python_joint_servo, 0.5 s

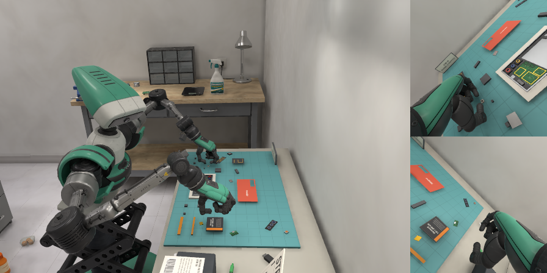R joints 97 80 -57 107 86 -79 16, 541 -358 138, 0 0 -100, 98 18 0, 16, tips 17 25 106, 17 69 107, 6 43 74, -10 40 66, -22 39 60. L joints 136 69 -116 135 66 -65 64, 480 175 21, 0 0 -100, -99 16 0, 8, tips 18 -30 106, 18 -63 108, 6 -43 74, -10 -41 66, -21 -39 60. Torso joints 138. Base. Camera 583 -1165 752, -8 91 -40, 100 6 -4
right.servo_j([1.696, 1.397, -0.993, 1.861, 1.501, -1.371, 0.275])
right.gripper.move(0.016)
right.move_thumb(0.017, 0.025, 0.106)
right.move_index(0.017, 0.069, 0.107)
right.move_middle(0.006, 0.043, 0.074)
right.move_ring(-0.010, 0.040, 0.066)
right.move_little(-0.022, 0.039, 0.060)
left.servo_j([2.368, 1.203, -2.027, 2.359, 1.148, -1.130, 1.109])
left.gripper.move(0.008)
left.move_thumb(0.018, -0.030, 0.106)
left.move_index(0.018, -0.063, 0.108)
left.move_middle(0.006, -0.043, 0.074)
left.move_ring(-0.010, -0.041, 0.066)
left.move_little(-0.021, -0.039, 0.060)
torso.move(0.138)
base.move(0.000, 0.000, 0.000)

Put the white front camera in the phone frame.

right.servo_j([1.696, 1.398, -0.993, 1.863, 1.501, -1.371, 0.276])
right.move_middle(0.006, 0.044, 0.075)
right.move_ring(-0.009, 0.040, 0.066)
right.move_little(-0.021, 0.039, 0.060)
left.servo_j([2.363, 1.168, -2.072, 2.354, 1.091, -1.148, 1.249])
left.move_thumb(0.017, -0.030, 0.106)
left.move_index(0.018, -0.062, 0.108)
left.move_middle(0.006, -0.044, 0.074)
